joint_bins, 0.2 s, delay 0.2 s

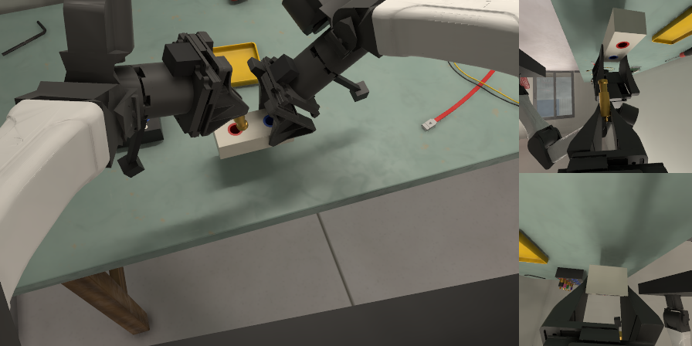R joints 31 44 76 38 48 -56, 450 39 66, -10 72 -69, -99 -12 2, 50. L joints 13 -1 123 7 38 -30, 408 96 192, 29 -88 -38, 94 33 -5, 15. Camera 62 143 668, 46 -11 -88, -19 -98 2

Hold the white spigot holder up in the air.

131 120 133 132 128 131 136 128 128 128 128 128 128 17
